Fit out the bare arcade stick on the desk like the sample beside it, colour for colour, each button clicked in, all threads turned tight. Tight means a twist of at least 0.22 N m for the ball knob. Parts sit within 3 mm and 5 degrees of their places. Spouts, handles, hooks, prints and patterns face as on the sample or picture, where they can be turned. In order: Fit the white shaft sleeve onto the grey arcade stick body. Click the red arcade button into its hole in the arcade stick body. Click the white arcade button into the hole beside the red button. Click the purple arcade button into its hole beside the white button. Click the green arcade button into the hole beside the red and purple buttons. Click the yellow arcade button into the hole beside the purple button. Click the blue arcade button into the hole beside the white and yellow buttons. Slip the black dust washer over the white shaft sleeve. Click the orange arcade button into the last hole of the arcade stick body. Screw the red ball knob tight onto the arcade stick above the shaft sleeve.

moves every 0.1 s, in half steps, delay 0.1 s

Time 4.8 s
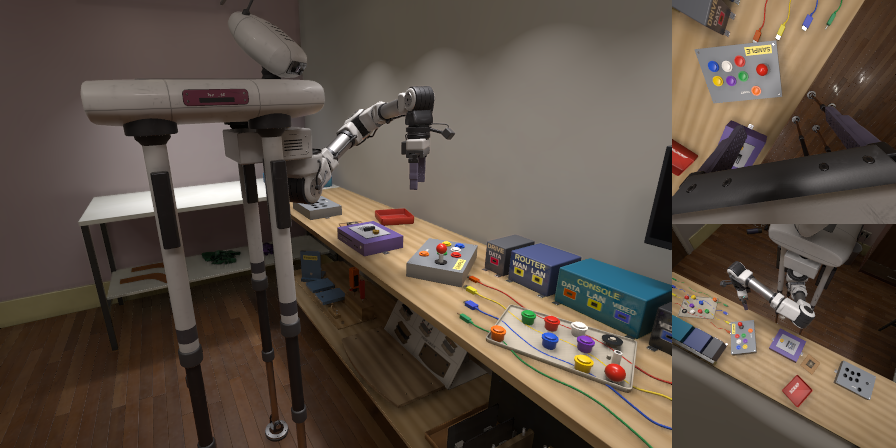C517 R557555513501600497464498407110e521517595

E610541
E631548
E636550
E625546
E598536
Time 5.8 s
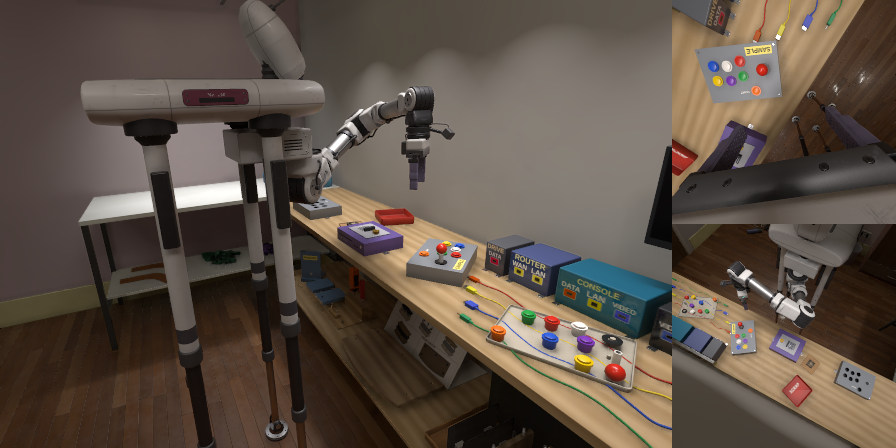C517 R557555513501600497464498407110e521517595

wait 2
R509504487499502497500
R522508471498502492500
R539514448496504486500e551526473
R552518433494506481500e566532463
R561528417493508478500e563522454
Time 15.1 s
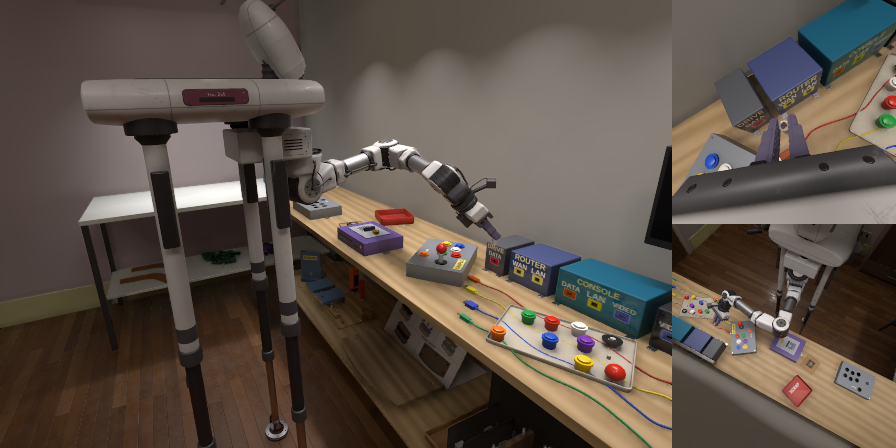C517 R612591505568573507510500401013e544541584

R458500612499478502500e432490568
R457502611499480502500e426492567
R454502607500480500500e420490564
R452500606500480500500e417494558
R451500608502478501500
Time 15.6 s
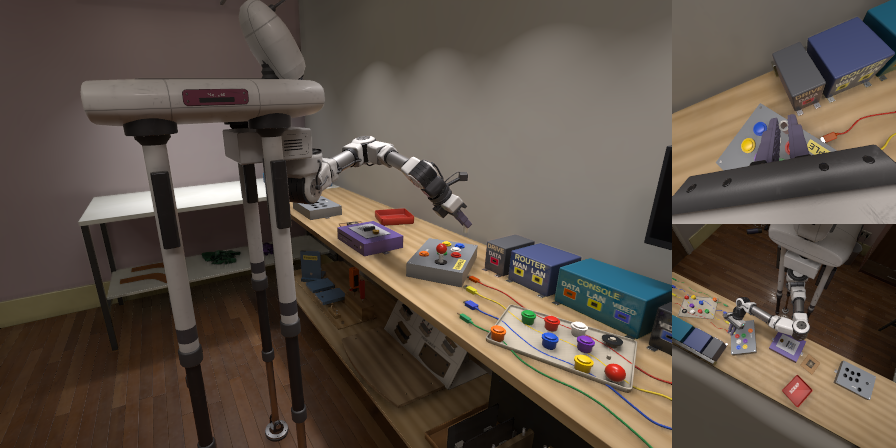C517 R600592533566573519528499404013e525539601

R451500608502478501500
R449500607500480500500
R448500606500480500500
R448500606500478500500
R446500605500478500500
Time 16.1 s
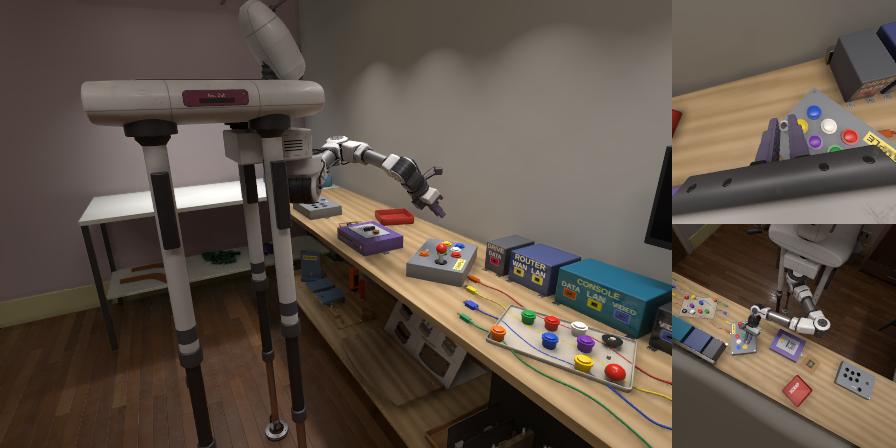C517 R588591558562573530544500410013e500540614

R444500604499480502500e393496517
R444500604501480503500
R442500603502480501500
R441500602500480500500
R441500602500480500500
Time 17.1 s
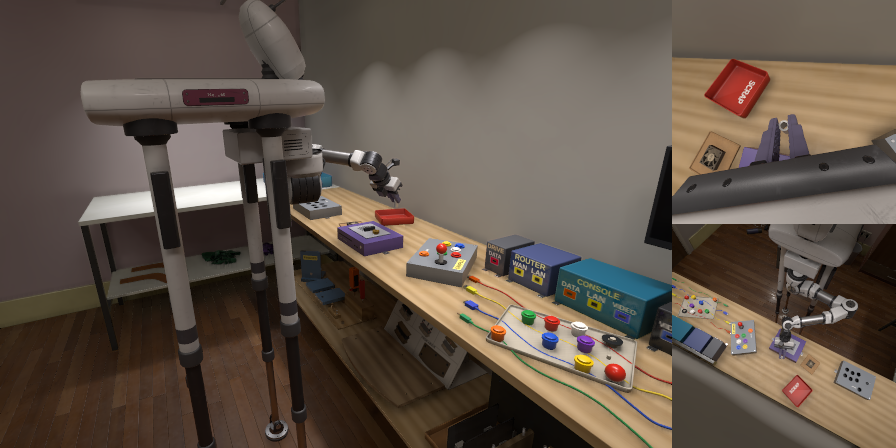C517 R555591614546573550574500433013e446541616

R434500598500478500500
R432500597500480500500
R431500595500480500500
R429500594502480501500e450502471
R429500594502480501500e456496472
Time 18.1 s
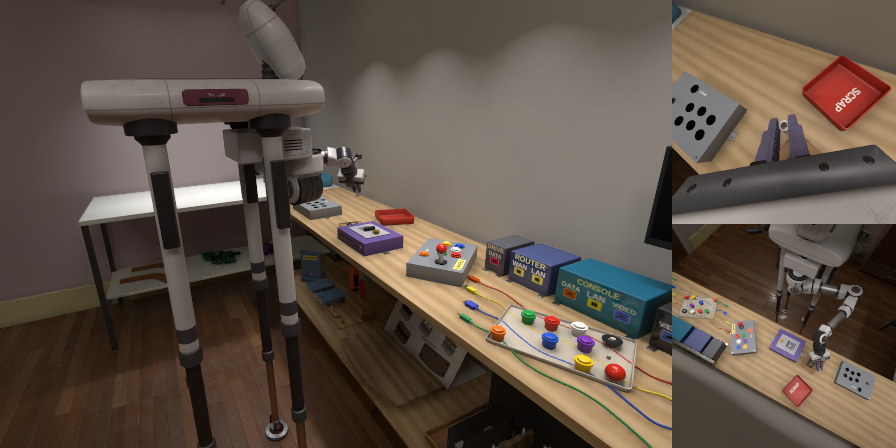C517 R518591663524573564594500465013e418544602

R425500589501480498500e484500487
R425500589500480500500
R422500590500478500500
R423500588500478500500
R423502588502480501500
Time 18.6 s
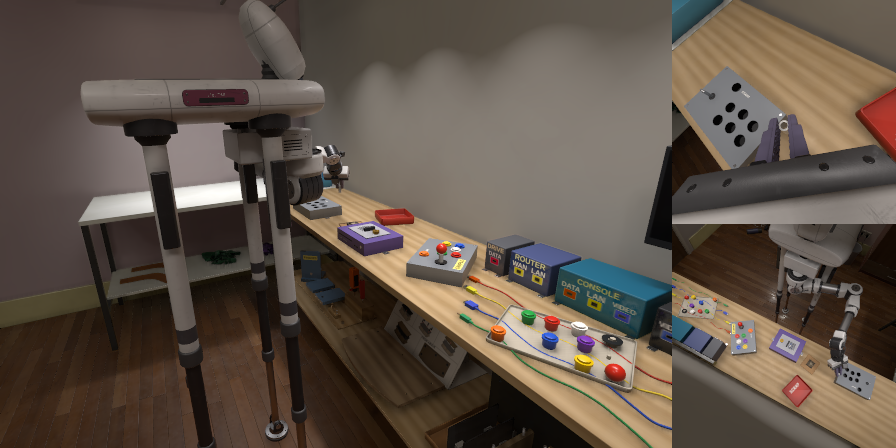C517 R498591686512573567598500483013e415545599

R421502587502480501500
R420504586502480501500
R418506585500480500500
R419508584500480500500
R419510579502480501500
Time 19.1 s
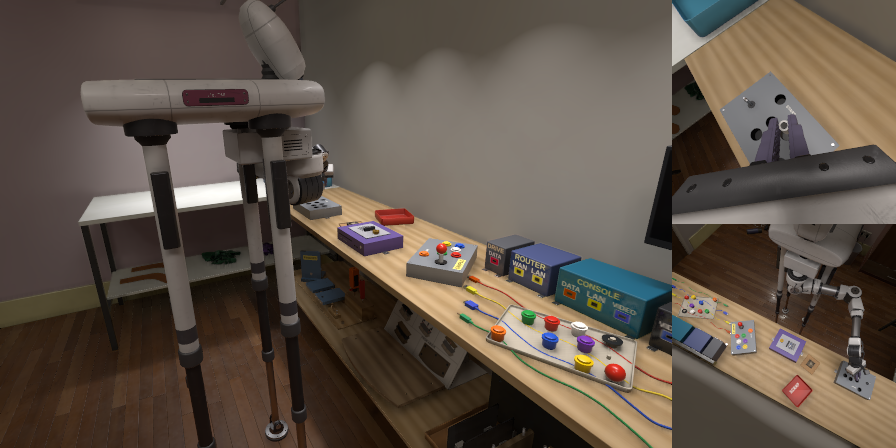C517 R477593708500574568600500500013e416548601

R421512576502480501500
R429512569502482501500
R451516549502486501500
R474518527
R490514510
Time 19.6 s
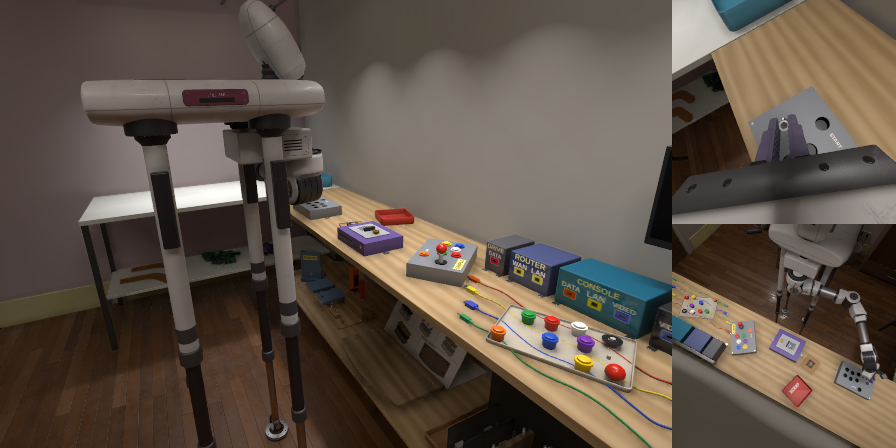C517 R459596724489573567599500515013e422552606

hold
hold
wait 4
R497506510
R494514520
R494518524
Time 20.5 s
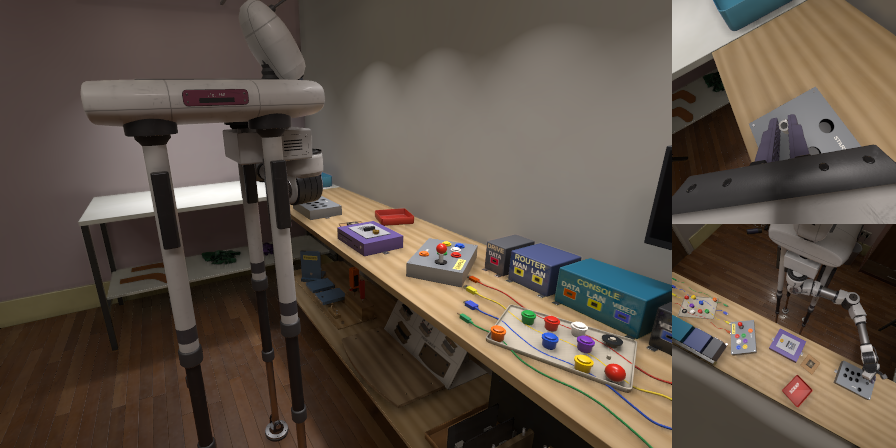C517 R458598726489573568599501515013e423553606

R496518520
R498516512
R500516504
R499514502
R500512500
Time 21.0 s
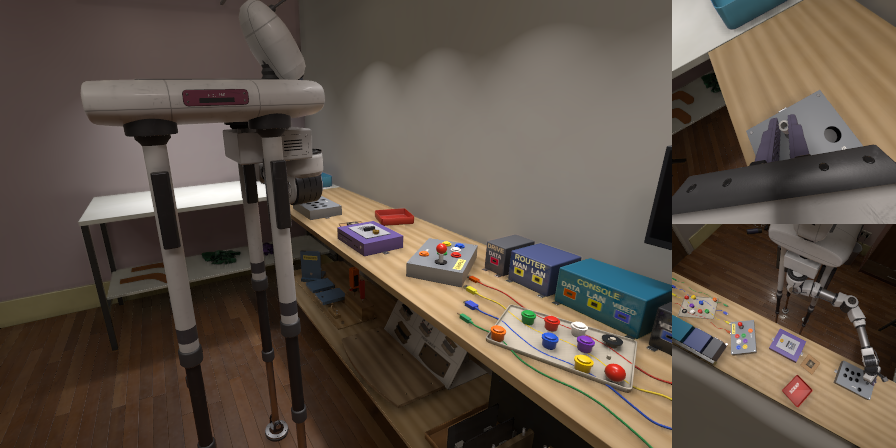C517 R457602730489573568599500515013e427556608

R500508500
hold
hold
hold
R500504500
R500508500
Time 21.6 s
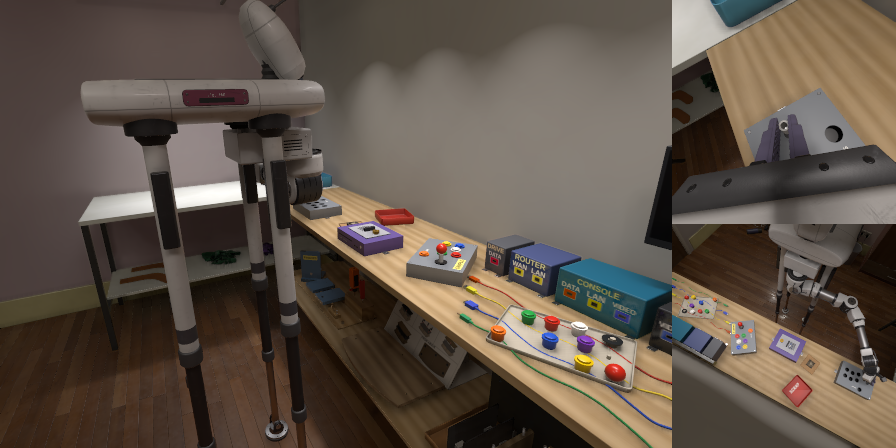C517 R457604730489573568599500515013e427557608

R500512500
R500512500
R500512500
R500512500
R500512500
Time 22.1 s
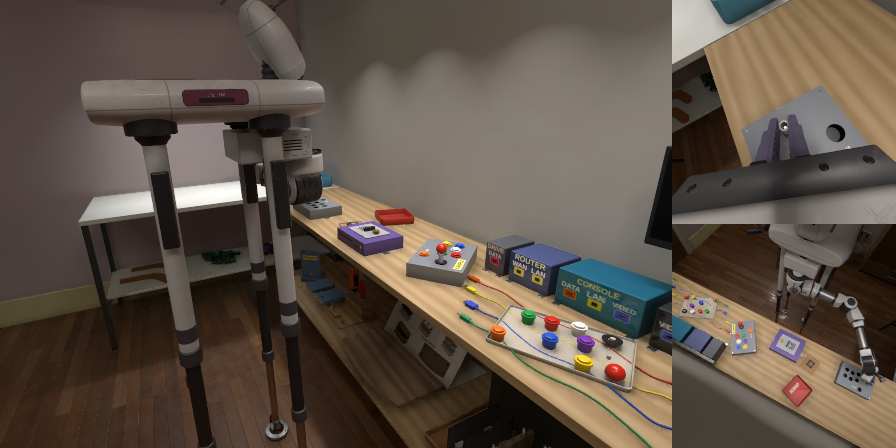C517 R457607730489573568599500516013e427558608

R500512500
R500512500
R500512500
R500510500
R500510500
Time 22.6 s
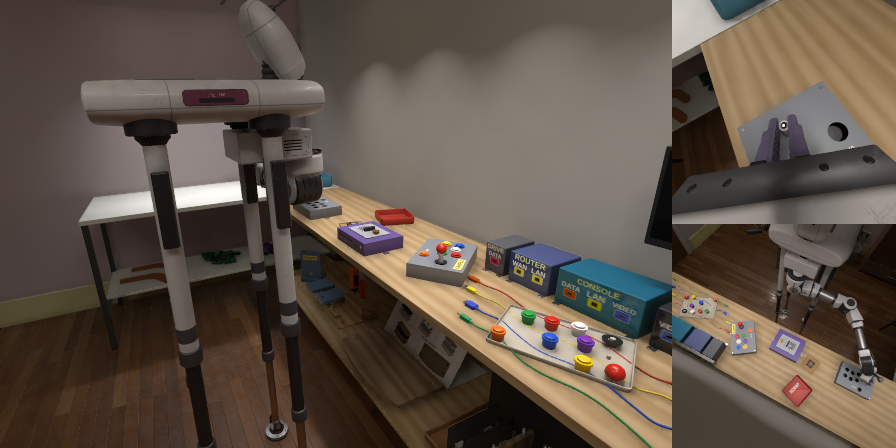C517 R457610730489573568599500515013e427560609

R500512500
R500512500
R500500500
hold
hold
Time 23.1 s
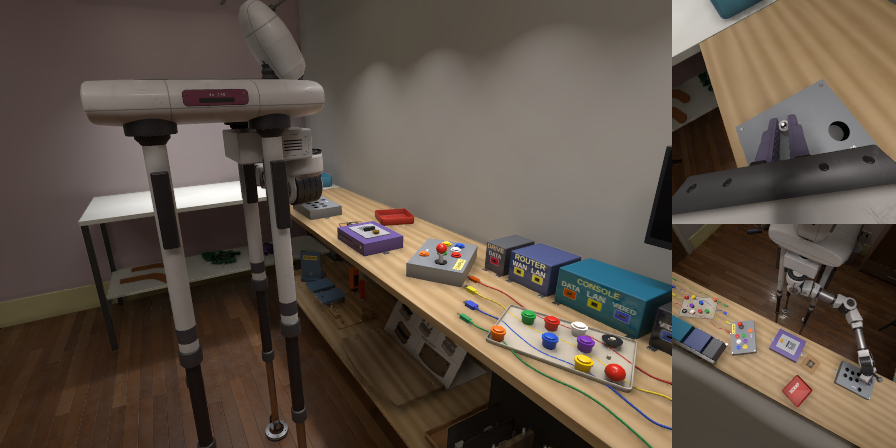C517 R457611730489573568599500515013e427561608

hold
hold
hold
R500500500500500500511
hold
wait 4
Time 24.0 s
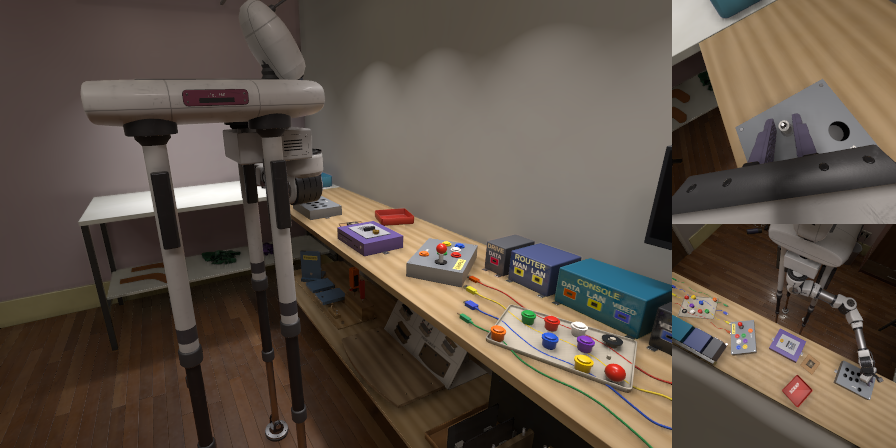C517 R457611730489573568599500515024e427561609

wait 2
R500484500
R501462498
R502432496500504500500
R509414491498510499500
R529418470498516499500
R554438445500520500500
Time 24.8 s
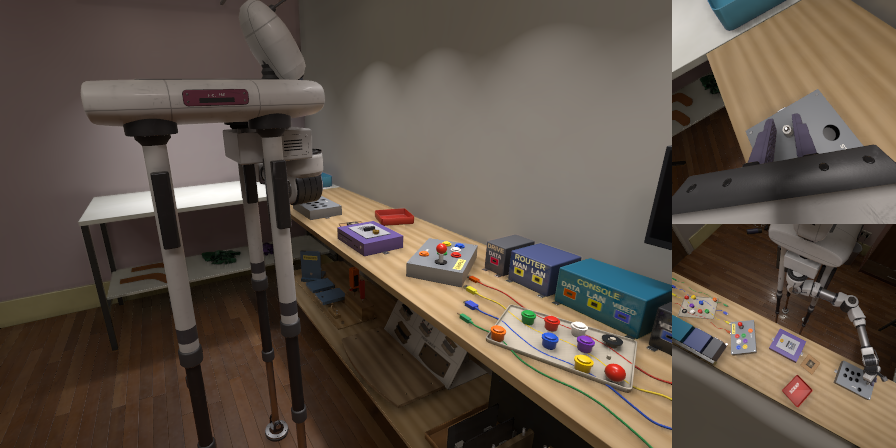C517 R458599729491573568599500512024e425555608

R572462425500522500500
R578482417500522500500
R580492414501522498500
R580498414499522497500
R580500414498520499500
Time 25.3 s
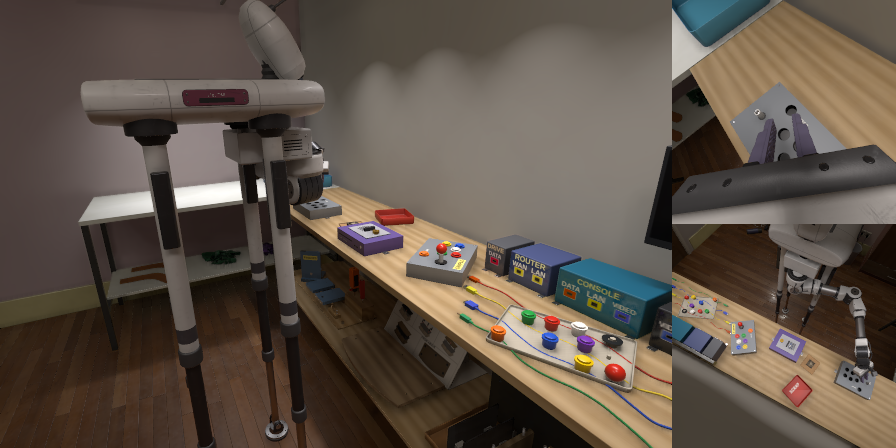C517 R476589711504573569600500494024e417549601

R581502412498520499500
R581502412500520500500
R581502412500520500500e497490496
R581500412498520499500
R579500413498520499500
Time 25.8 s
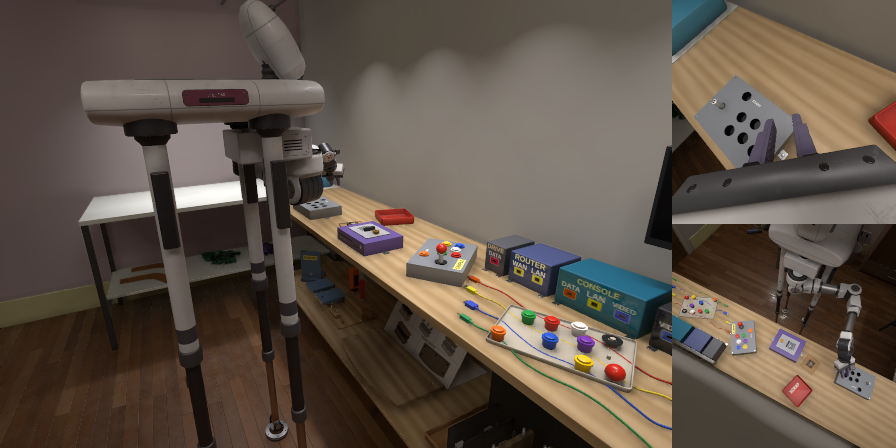C517 R494589691515573567597500478024e413548598

R577500412498520499500
R578500410500520500500
R578500410500520500500
R576500409500520500500e517490514
R572500407498520499500e521490516
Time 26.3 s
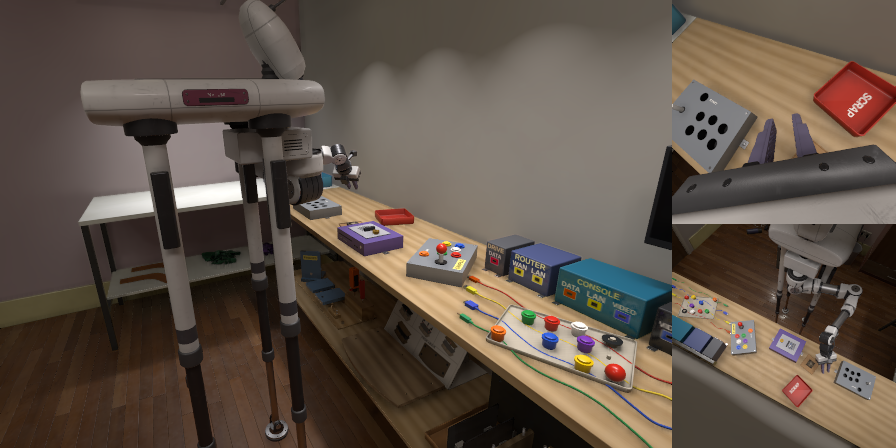C517 R517589666528573563591500459024e416547600

R572500407498522499500e526494519
R571500406500520500500e533494522
R572500405500520500500e539492525
R570498404500520500500
R567498404498520499500
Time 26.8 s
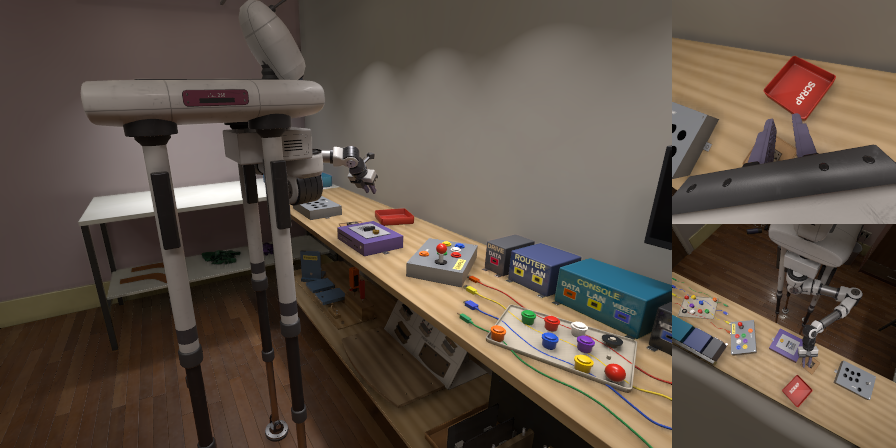C517 R536589642539573557582500443024e423544605

R565500403498520499500
R565500401500520500500
R565500401500520500500e573488530
R563498400500520500500e578484528
R561500399500520500500e583488527
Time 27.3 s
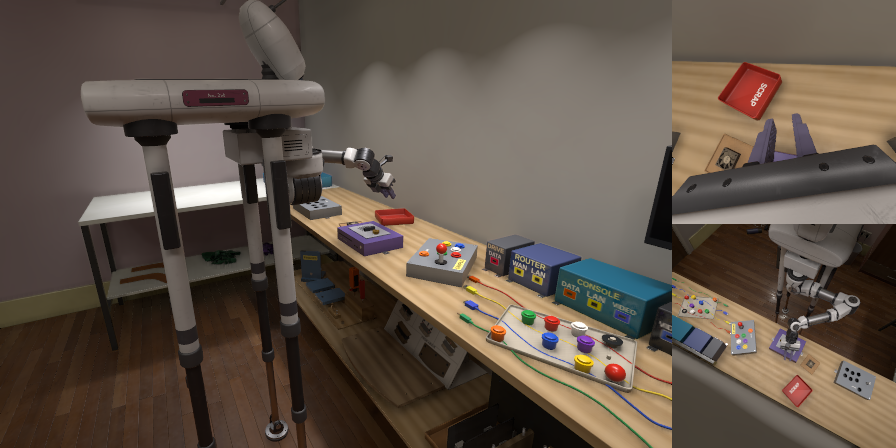C517 R553589616548573549571500430024e439543613

R561500399500522500500e591490521
R559500398500520500500
R558498397498520499500
R556498396498520499500
R556500396500520500500
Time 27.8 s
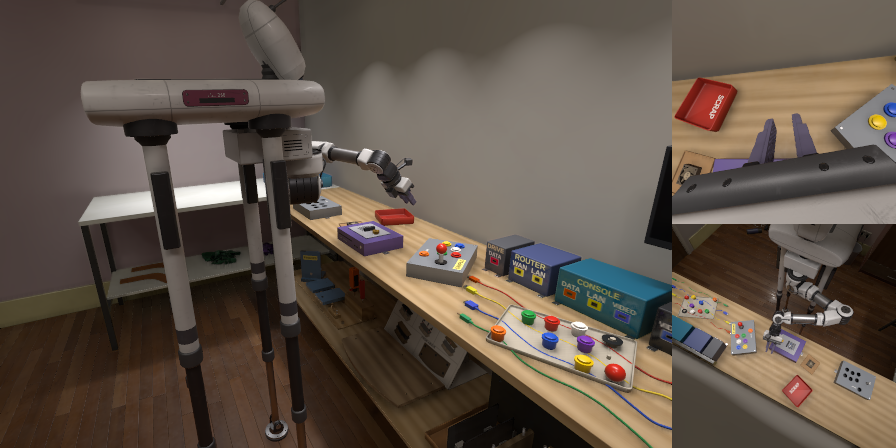C517 R569588590556573539557500418024e463540619

R554500395500520500500e609486495
R552500394500520500500
R550500395500520500500
R550500395500520500520
R549500392500522500500
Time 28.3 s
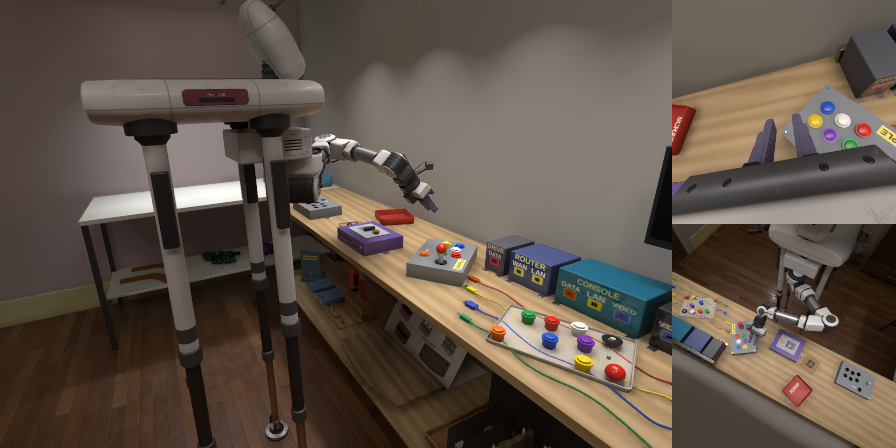C517 R583588563562573529542500409024e492538617

R547498391500522500500e601494459
R547498391500520500500e597490454
R544498392498520499500
R543500391498520499500
R541500390500520500500
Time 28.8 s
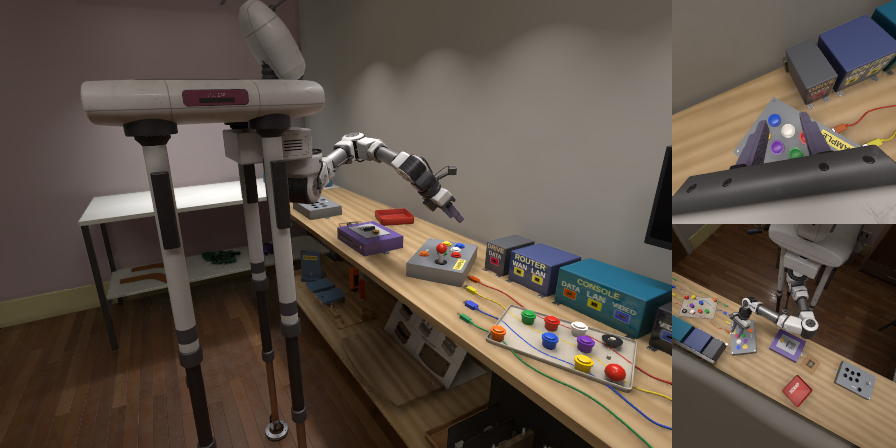C517 R596588535566573517525500403044e518537605

R542500388500520500500
R540500388500520500500
R537500388500520500500
R535498387500520500500e563498425
R535498387498520499500
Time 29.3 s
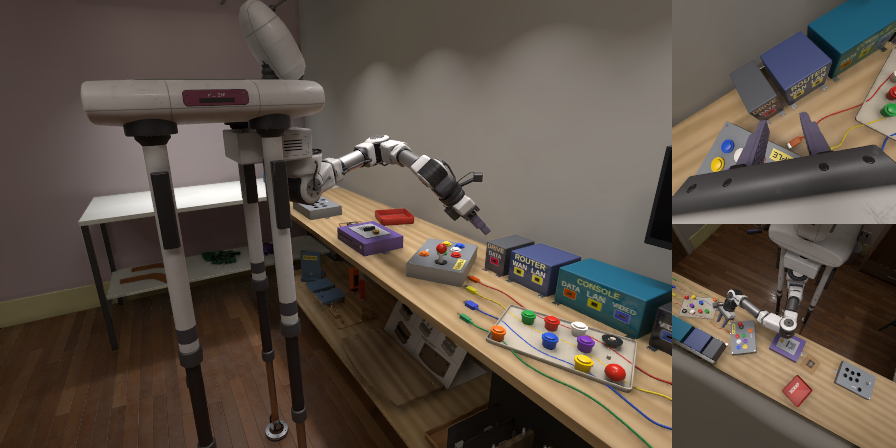C517 R607588506568573505507500400044e539538588

R535498387499522497500
R535500389498520499500
R535500389500520500500
R535500389500520500500
R534504386501522498500
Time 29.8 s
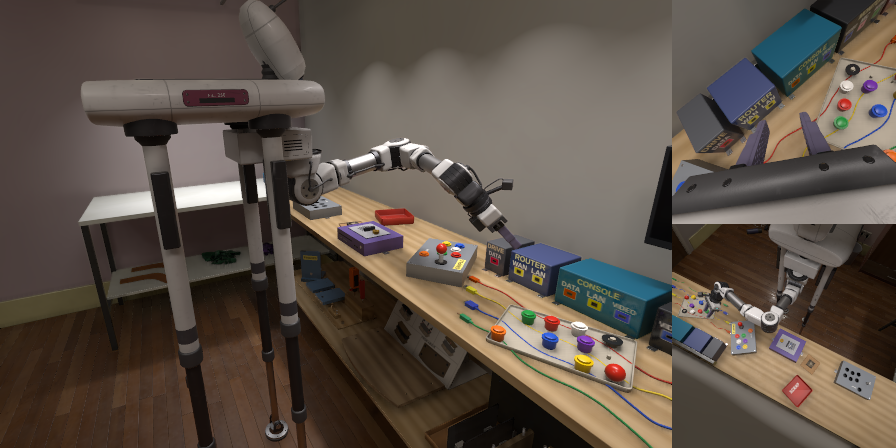C517 R616588477568573493490500401044e553540568

R533510388498522499500
R534520391498524499500
R529542404498524499500e520530433
R522566421501524498500e515540447
R513584450501522498500e510546469
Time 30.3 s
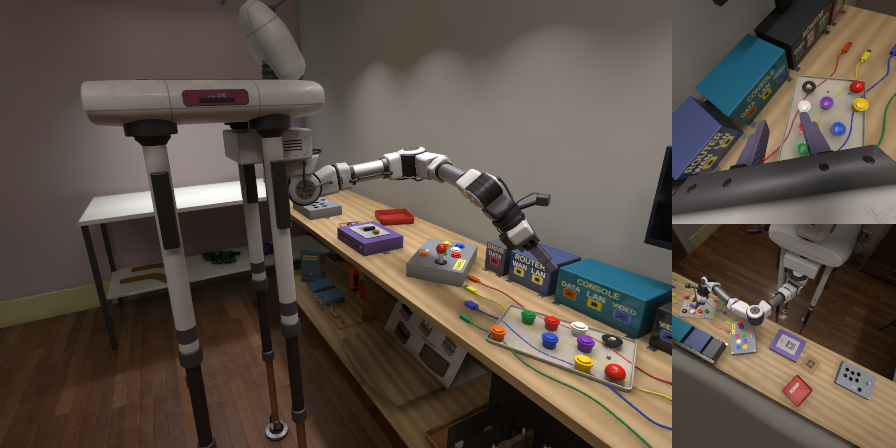C517 R625593449565573479470500405044e560545547

R506590476500518500500
R503572495497512501500
R500548500
R499524502
hold
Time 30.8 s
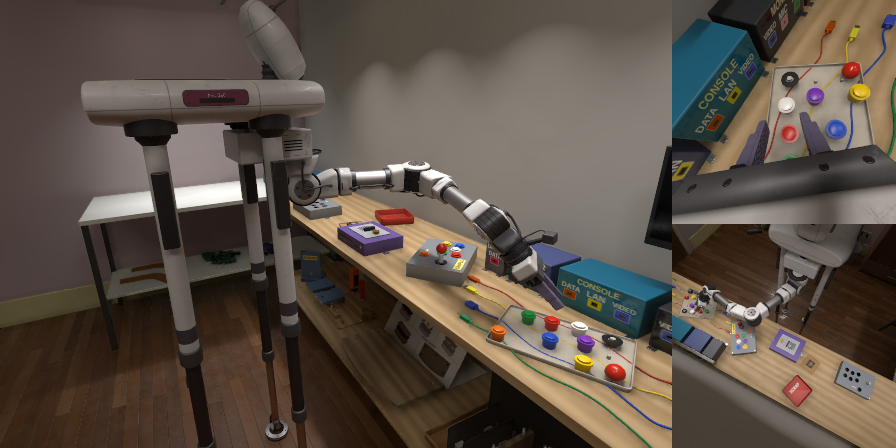C517 R627611442562573471458500409044e562556543

hold
hold
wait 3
R500512500
R500522500
R500532500
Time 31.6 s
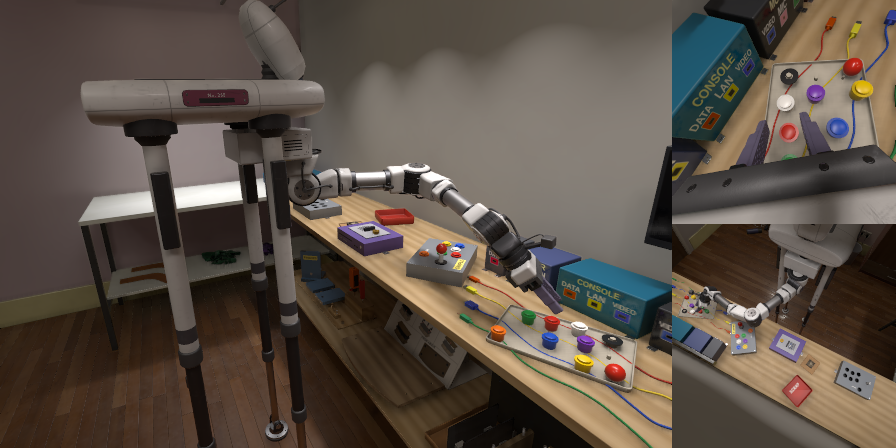C517 R627613442562573471458500409044e562557543

R500534500503500499500
R499534502
R500526500
R502514501
R500506500
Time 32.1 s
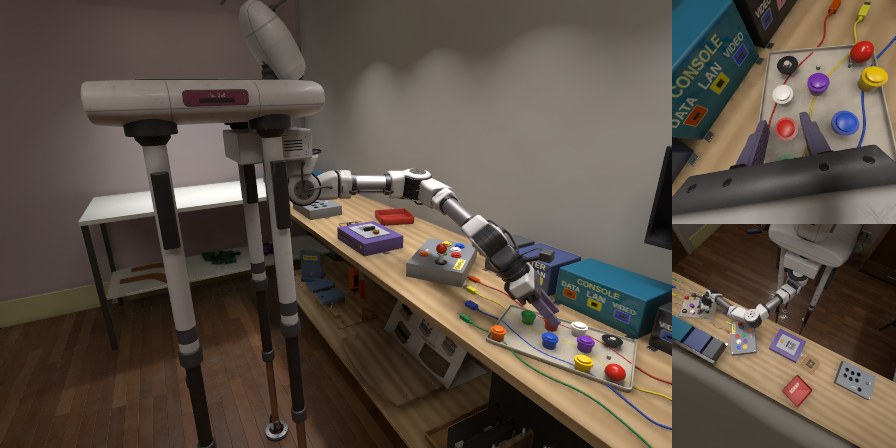C517 R627621442562573472458501409044e562561542

hold
R498500499500500500460
R500500500500500500460
R500500500500500500460
R500500500500500500461
hold
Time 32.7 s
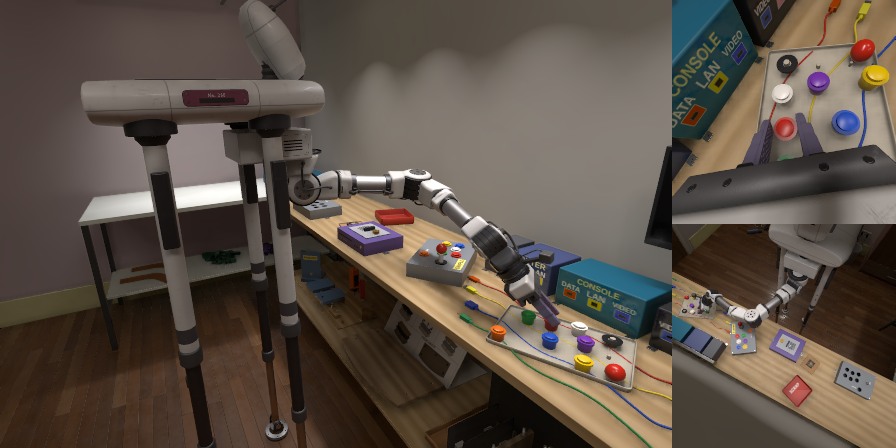C517 R627622442562573472458501409033e562562542

hold
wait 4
R500482500
R499462502
R500430504500494500500
R501410512500488500500e499444502
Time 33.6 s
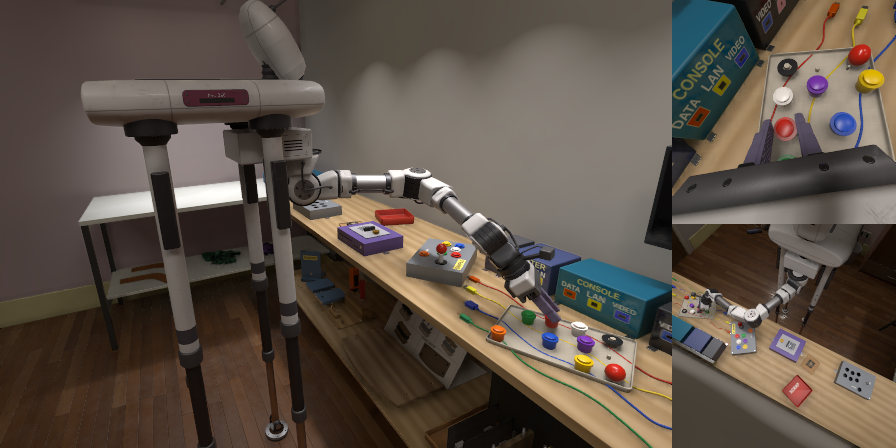C517 R627619442562573472458501409031e562560542

R493408535500482500500e495436518
R484422564500478500500
R478446592500474500500
R471472609499474502500
R468488615499476502500
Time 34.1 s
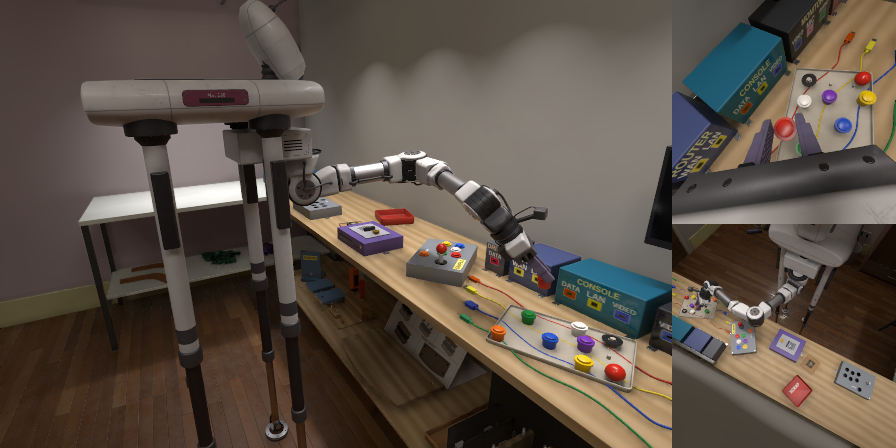C517 R623598454566573482473500404031e560547550

R467496616500476500500
R466500618502476501500
R466502618502476501500e459484580
R466502618500478500500
R466502618500478500500
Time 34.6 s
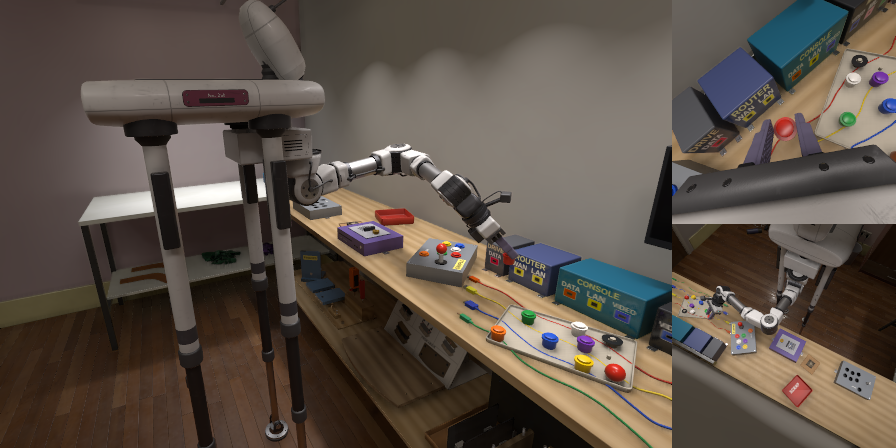C517 R614596484568573496494500400031e551543572

R464500617499478502500
R465500615502476501500
R462500613502476501500
R459502614500478500500e429490569
R459502614500478500500e423488568
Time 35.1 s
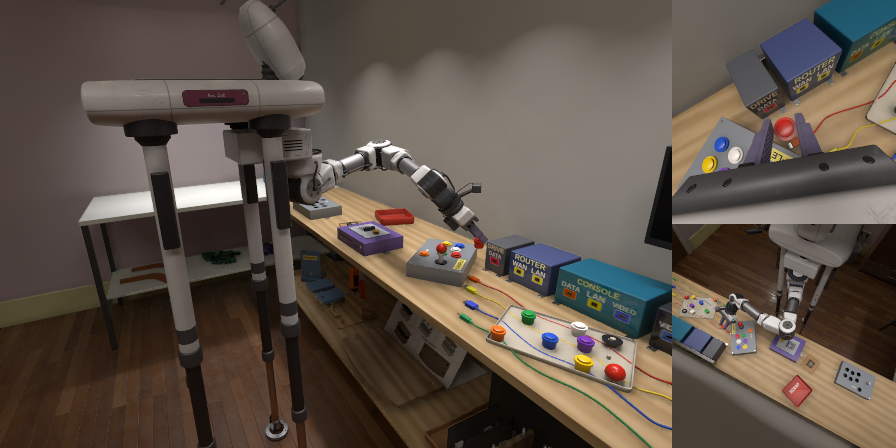C517 R605596514568573510514500401031e536542592

R457500613500478500500
R454500611500476500500
R452500610500476500500
R452500610501478503500
R450500610501478503500e399490544
